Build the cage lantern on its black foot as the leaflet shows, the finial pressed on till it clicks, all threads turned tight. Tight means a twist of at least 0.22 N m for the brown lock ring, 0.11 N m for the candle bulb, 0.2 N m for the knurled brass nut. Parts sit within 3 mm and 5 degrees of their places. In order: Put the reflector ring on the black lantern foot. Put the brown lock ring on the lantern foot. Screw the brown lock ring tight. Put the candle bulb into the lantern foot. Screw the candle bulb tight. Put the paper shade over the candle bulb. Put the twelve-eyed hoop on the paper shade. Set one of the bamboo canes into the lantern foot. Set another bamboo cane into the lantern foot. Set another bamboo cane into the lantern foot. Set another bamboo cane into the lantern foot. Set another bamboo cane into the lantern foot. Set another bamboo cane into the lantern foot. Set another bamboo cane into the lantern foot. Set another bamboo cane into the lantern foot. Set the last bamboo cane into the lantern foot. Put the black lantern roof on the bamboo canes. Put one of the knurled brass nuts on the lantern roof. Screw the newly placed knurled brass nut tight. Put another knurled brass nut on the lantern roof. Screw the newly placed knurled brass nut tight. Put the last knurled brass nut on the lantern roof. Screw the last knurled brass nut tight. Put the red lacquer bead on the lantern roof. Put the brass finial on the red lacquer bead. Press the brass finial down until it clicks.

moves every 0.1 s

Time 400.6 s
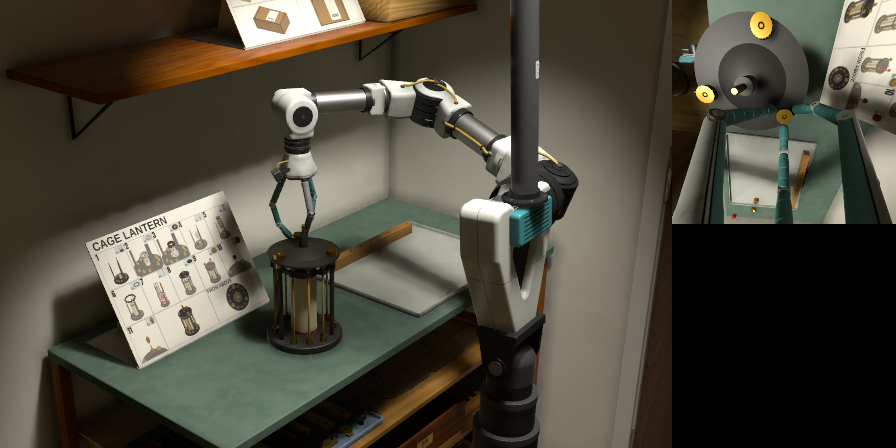C522 R479716760500600500454500589030t500478699i519511700m481511700e557650802

R501499499500426500500
R501499498500426500500
R500499498500426500500
R500499499500438500500
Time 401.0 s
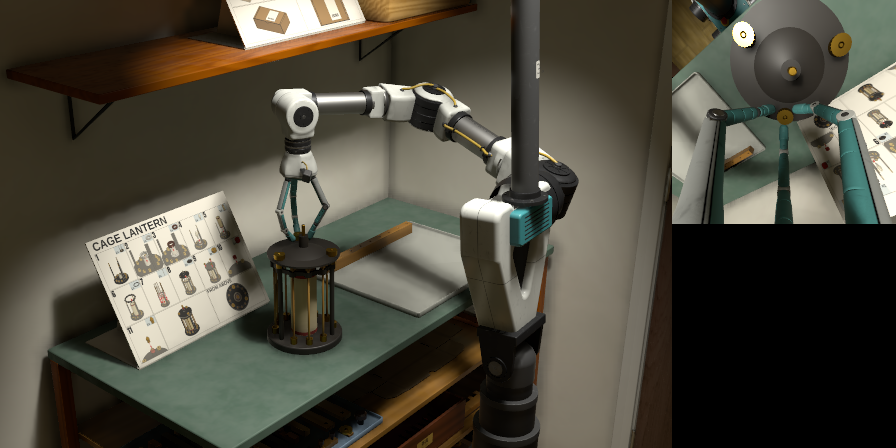C522 R479716760500600500401500515030t500478699i519511700m481511700e557653803

R500499498500460500500
hold
hold
hold
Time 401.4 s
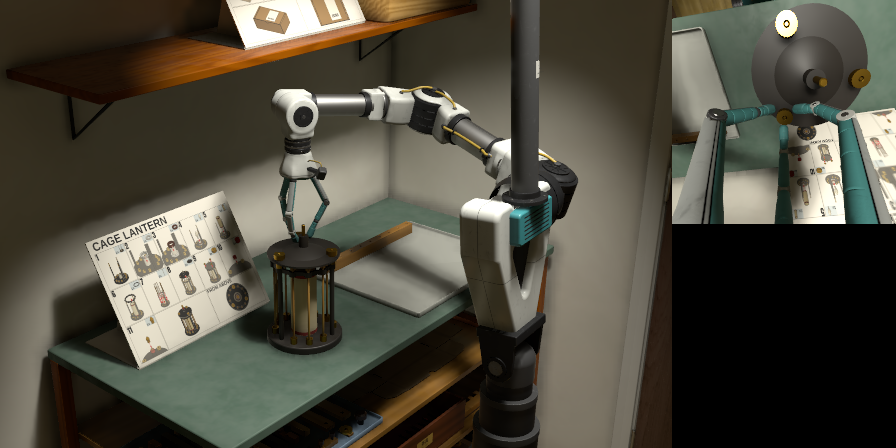C522 R479716760500600500402500480030t500478699i519511700m481511700e556654803

hold
R500499499501504500500t500502500i497498500m503498500
R500499499501509500500t500504500i495497500m505497500
R500499499501519500500t500504500m505497500
